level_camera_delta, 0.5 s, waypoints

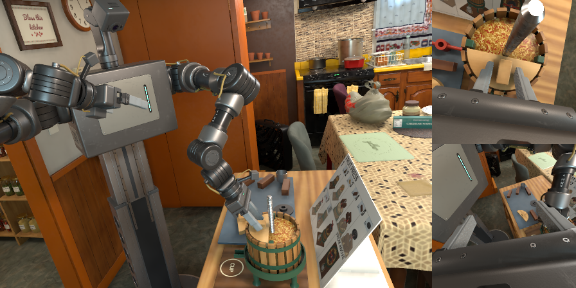R -264 149 760, 38 46 80, 91 -7 -40, 110. L 54 564 764, 51 85 -11, -21 0 -98, 38. Base. Camera 1546, -5 35 93, 99 14 0

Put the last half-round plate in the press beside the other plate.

R500500500 L489470547503496515512 B500500500
